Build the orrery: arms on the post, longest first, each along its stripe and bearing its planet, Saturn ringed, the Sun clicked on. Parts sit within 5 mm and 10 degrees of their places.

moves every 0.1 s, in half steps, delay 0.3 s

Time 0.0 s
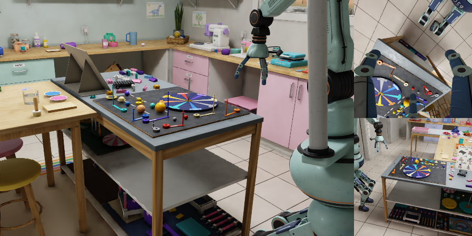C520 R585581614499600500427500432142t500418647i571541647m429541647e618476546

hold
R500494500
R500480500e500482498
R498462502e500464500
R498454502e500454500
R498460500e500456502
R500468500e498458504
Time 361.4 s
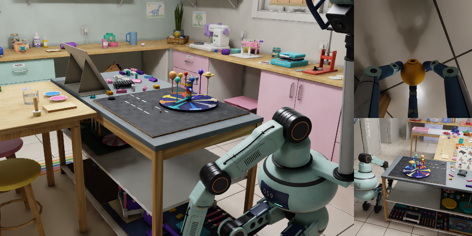C520 R520812545512599502460507409048t500468646i527516646m472516646e540669548

R491398470504520498500
R493398474504520498500
R495398478504520498500
R494398480504520498500
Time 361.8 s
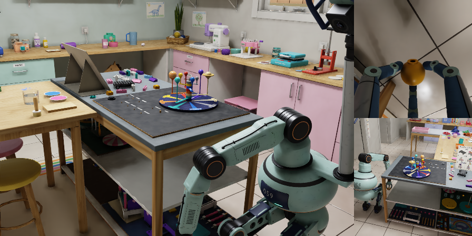C520 R518788537513599503446510417048t500468646i527516646m472516646e531642537

R492398480504520496500
R494402484504518496500i488492496
R496400486504518498500
R496398488506520498500
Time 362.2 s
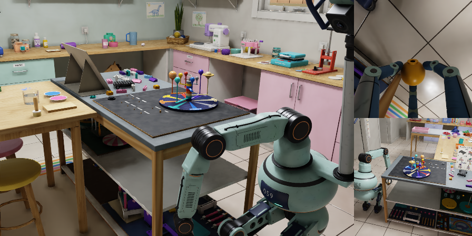C520 R517769533513599504435512425048t500468646i527516646m472516646e529625534

R496398488506520498500
R496398490504520498500
R496398492504520498500
R496400494506520498500
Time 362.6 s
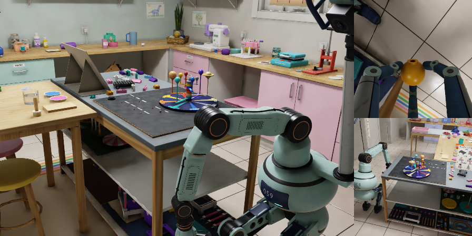C520 R516744529515599505424515437048t500468646i528516646m472516646e532600532

R498402494506520498500
R498400496504520500500
R498400498504518500500
R498398498506518498500
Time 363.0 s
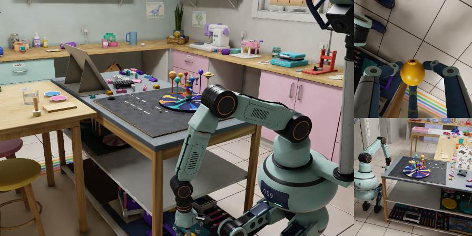C520 R516724528516598506416517448048t500468646i528516646m472516646e537585533

R498400498506520498500
R498398498506520498500
R500402500506520498500
R500408500504518500500
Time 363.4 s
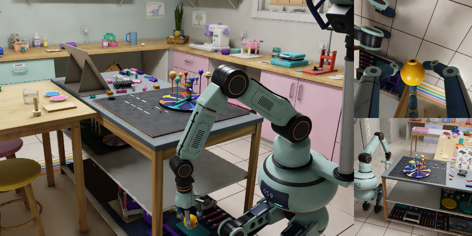C520 R515702527517598507410519462048t500468646i528516646m472516646e545568536

R500418498504516500500
R498436498504512498500
R498454500502508498500
R500472500502506500500
